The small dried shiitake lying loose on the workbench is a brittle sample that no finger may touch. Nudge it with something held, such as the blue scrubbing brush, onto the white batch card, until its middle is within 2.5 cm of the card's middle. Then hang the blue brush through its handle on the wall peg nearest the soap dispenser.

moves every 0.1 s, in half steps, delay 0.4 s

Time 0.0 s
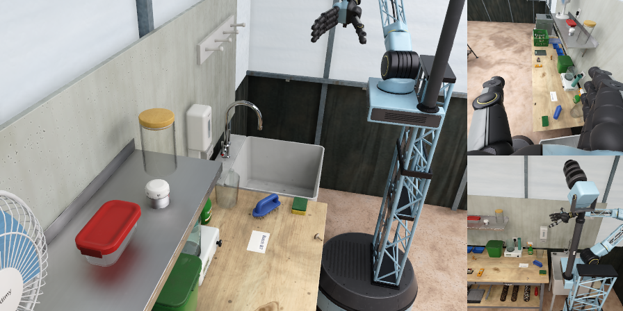C531 R599606653465545418408497538153t500408676i530590678m500590678r470590678e687570807

hold
Re494504503
Re485512510
Re478518515
Re475518515
Re473518514
Re473520514
Re470522515
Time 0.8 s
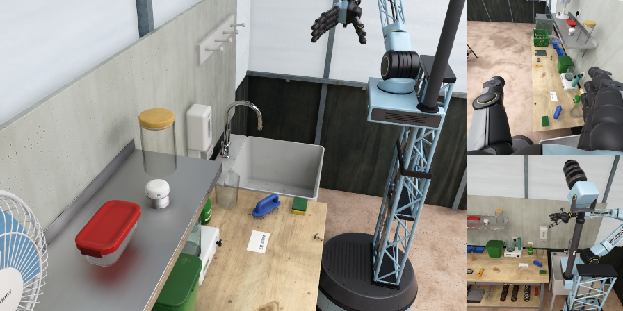C531 R600606653465545418408497538153t500408676i530590678m500590678r470590678e684573808

Re470522515
Re469524514
Re469524514
Re466526515
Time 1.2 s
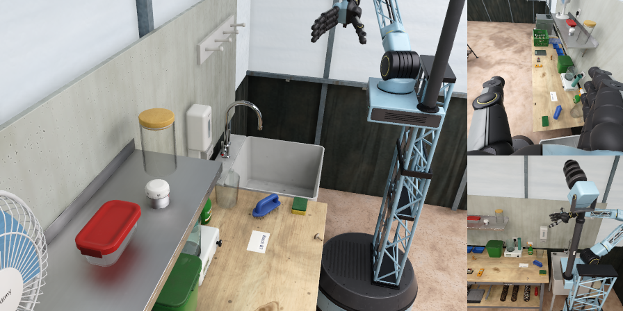C531 R600606653465545418408497538153t500408676i530590678m500590678r470590678e679577811

Re464526514
Re462528513
Re461530512
Re458532513
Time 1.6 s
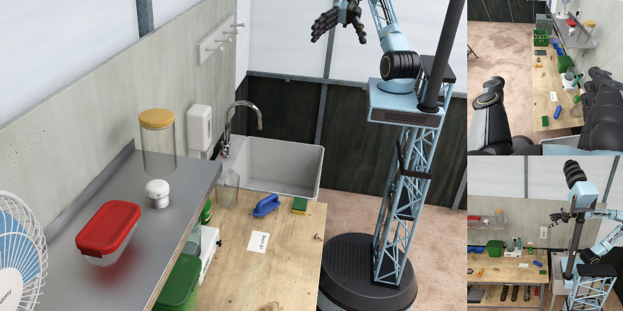C531 R600606653465545418408497538153t500408676i530590678m500590678r470590678e672581815

Re456534512
Re453536510
Re451538509
Re448540507
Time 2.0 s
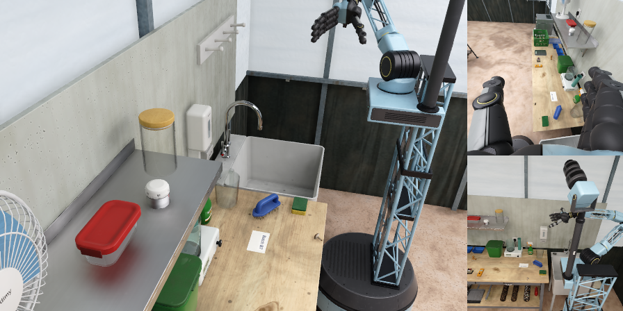C531 R600606653465545418408497538153t500408676i530590678m500590678r470590678e664588817

Re448542507
Re446542501
Re442546501
R501500498e439546497
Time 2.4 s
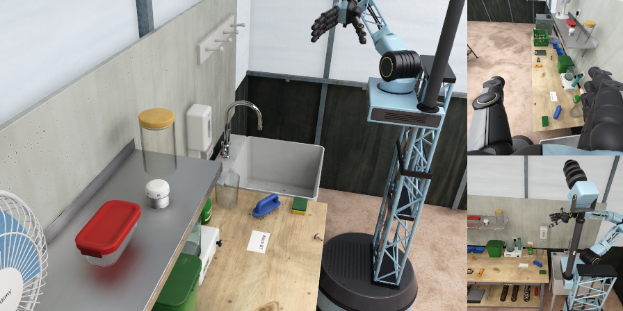C531 R600606653465545418408497538153t500408676i530590678m500590678r470590678e654595819

Re439548494
Re438548492
Re436552491
Re436550486
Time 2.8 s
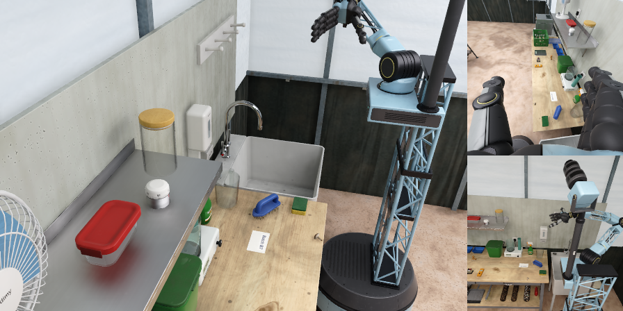C531 R600606653465545418408497538153t500408676i530590678m500590678r470590678e643605820

Re437550482
Re435550476
Re434552474
R495510497503502499500t500503500i500497500m500497500r500497500e450536478
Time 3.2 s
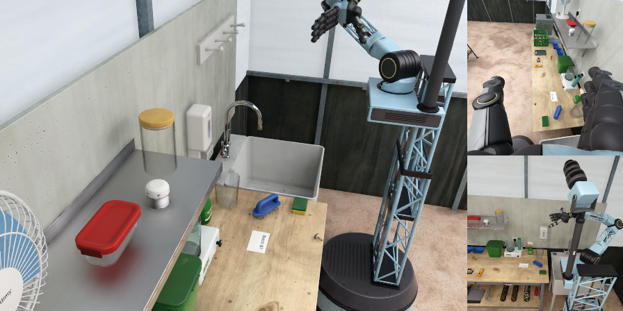C531 R600606653465545418408497538153t500408676i530590678m500590678r470590678e630615818

R490530494507504500500t500507500i500493500m500493500r500493500e475508483
R485556489514508499500t500509500i500491500m500491500r500491500e494480490
R480578486518512497500t500510500i500490500m500490500r500490500e504460489
R472596484521514496500t500509499i500490499m500490499r500490499e504450481
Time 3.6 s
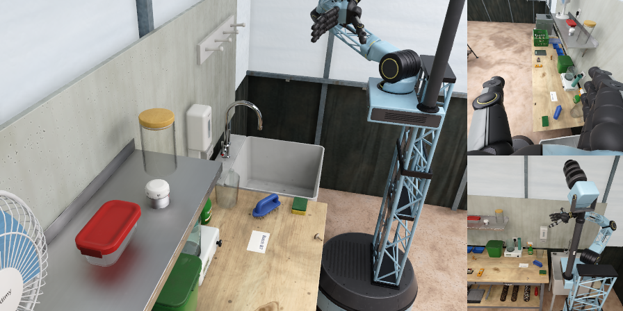C531 R599606653465546418408497538153t500408676i530589678m500589678r470589678e618625814

R467604485524516495500t500508499i500490499m500490499r500490499e498444476
R469608486525516496500t500507500i500490500m500490500r500490500e492440465
R470608485525516496500t500506500i500490500m500490500r500490500e486434453
R469608482526516494500t500507500i500489500m500489500r500489500e478432443
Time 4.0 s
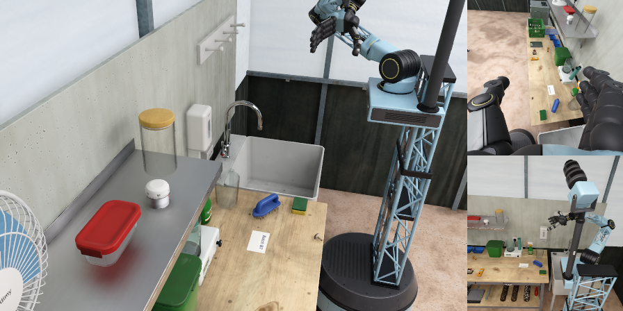C531 R595621650460555427411494544133t500420676i530576678m500576678r470576678e617619811

R469606482526516494500t500508500i500488500m500488500r500488500e469432434
R468608484525516496500t500508499i500488500m500488500r500488500e465438424
R468608484525516496500t500509499i500488500m500488500r500488500e459444416
R468608484525516496500t500509500i500488500m500488500r500488500e451452405
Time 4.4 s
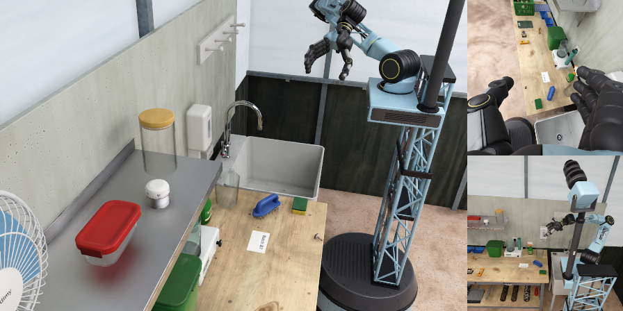C531 R588643647455568442415489552113t500428676i530564678m500564678r470564678e614608803

R466606483525518496500t500510500i500489500m500489500r500489500e445460396
R466606483527516497500t500510500i500495500m500495500r500495500e441470390
R469606482525516496500t500511500i500496500m500496500r500496500e429502392
R469604482525516496500t500510500e424522391
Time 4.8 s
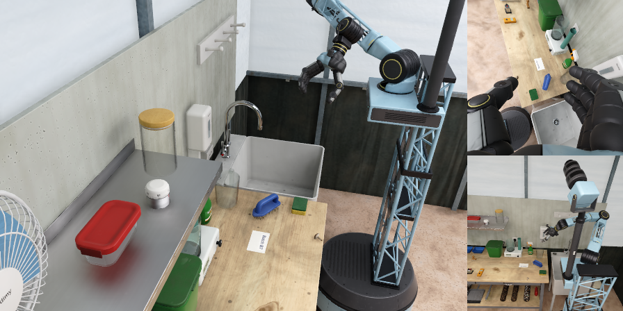C531 R581666644452578459421482558089t500437676i530549678m500549678r470549678e606597787

R466606483525516496500t500511500e428528389
R467608481526516494500t500505500i500496500m500496500r500496500e437526385
R470610480526516494500t500501500i500499500m500499500r500499500e440534384
R467610481525516496500t500502500e442546388
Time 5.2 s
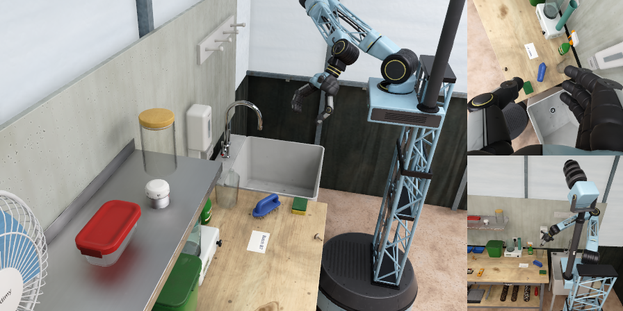C531 R575687641451585478427474563072t500448676i530543678m500543678r470543678e592597766

R466608483525516496500t500503500e447554388
R467610481525516496500e452562391
R467610481525516496500e458568393
R467610481524516495500t500501500e464576398
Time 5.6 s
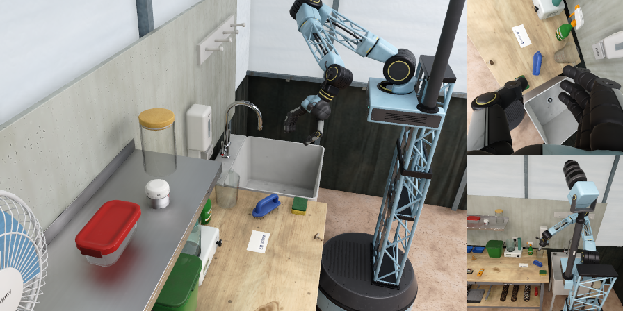C531 R568709638453588499433465565065t500453676i530541678m500541678r470541678e580604744

R466610483524514495500e469580406
R467610485523514497500e474584413
R467610490520512498500e481586417
R468610495518512497500e487584427
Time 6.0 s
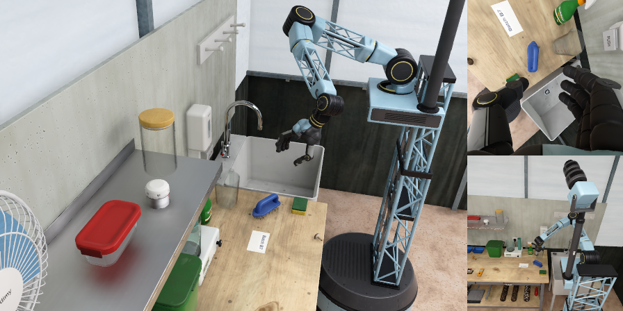C531 R561732634457588520439456566062t500456676i530541678m500541678r470541678e571618723

R469608501515510497500e490582446
R473596510510506499500e493574464
R477580516e494558490
R484562519
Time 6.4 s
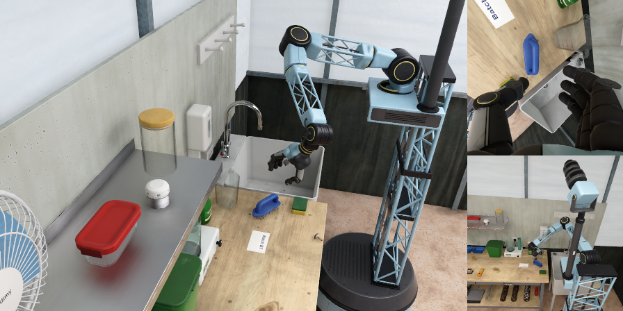C531 R554754633462585536443448564062t500456676i530541678m500541678r470541678e567635706

R489544515
R495528509
R496510502
hold
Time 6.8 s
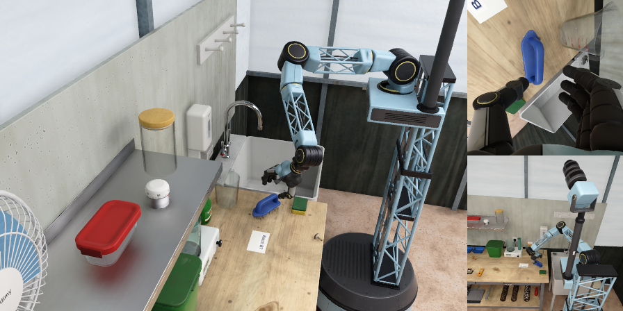C531 R549771635464583542445445563062t500456676i530541678m500541678r470541678e566647702

hold
hold
R497518501t500502500i500499500m500499500r500499500
R494538503500498500500t500505500i500495500m500495500r500495500e500528493
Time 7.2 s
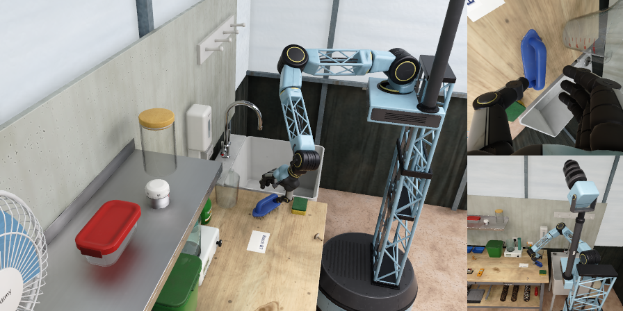C531 R548775636464584541445445563062t500456676i530541678m500541678r470541678e566649702

R489552507t500505500e498540499
R486550513t500505500i500495500m500495500r500495500
R485536514t500505500i500495500m500495500r500495500
R489528515t500505500i500495500m500495500r500495500
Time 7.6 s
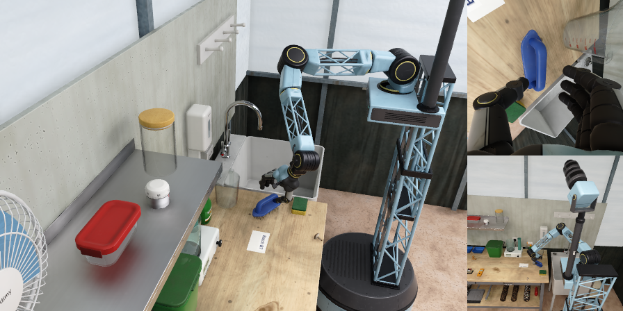C531 R548778636464584541445445563060t500457676i530540678m500540678r470540678e566651701

Rt500504499i500498500m500498500r500498500
Rt500511497i500494499m500494499r500494499
Rt500501500i500499500m500499500r500499500
R500500500t500506499i500496499m500496499r500496499
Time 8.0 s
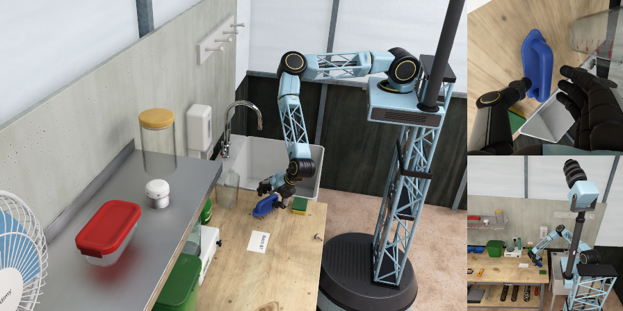C531 R545786639463584541444445562048t500463676i530534678m500534678r470534678e566657702

Rt500497501i500501500m500501500r500501500
Rt500502500i500497500m500497500r500497500
Rt500503501i500496501m500496501r500496501
hold
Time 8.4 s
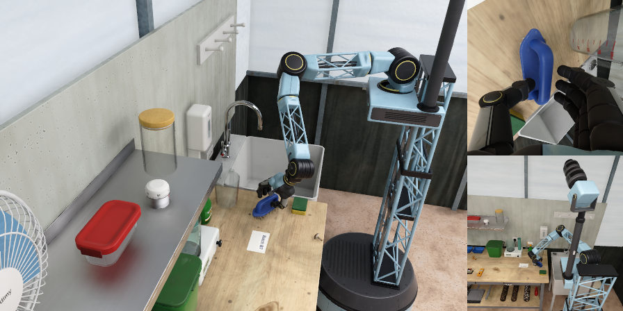C531 R545787639463584541444445562040t500468675i530531678m500531678r470531678e566657702

Rt500504500i500496500m500496500r500496500
Rt500505500i500495500m500495500r500495500
Rt500505500i500495500m500495500r500495500
Ri500495500m500495500r500495500
Rt500504500i500495500m500495500r500495500
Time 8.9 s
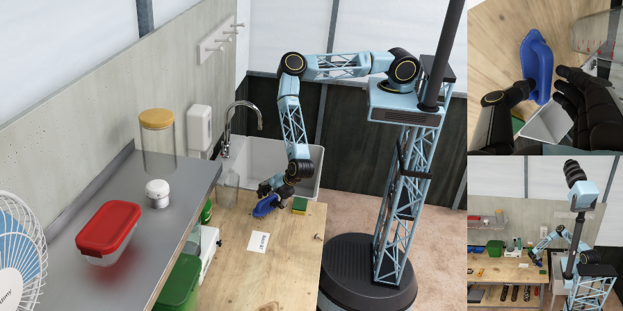C531 R545787639463584541444445562032t500472676i530526678m500526678r470526678e566657702

Rt500505500i500499500m500499500r500494500
Rt500503499i500498499m500498499r500498499
Rt500509497i500495498m500495498r500496498
Rt500515494i500491497m500491497r500492497
Rt500516493i500491497m500491497r500491497
